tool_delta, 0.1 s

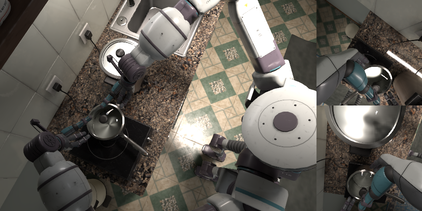R -207 997 301, -62 51 -60, 36 86 35, 119, tips 21 -14 152, 30 130 154, 5 126 157. L -318 998 189, 61 51 61, 36 -86 36, 119, tips 21 14 152, 30 -130 153, 5 -126 156. Camera 2133, 0 96 28, 100 0 0

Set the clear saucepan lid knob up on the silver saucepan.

R500479484501500500499t500500500i500500500m500503499 L499521485499500500500t500500500i500500500m500496498
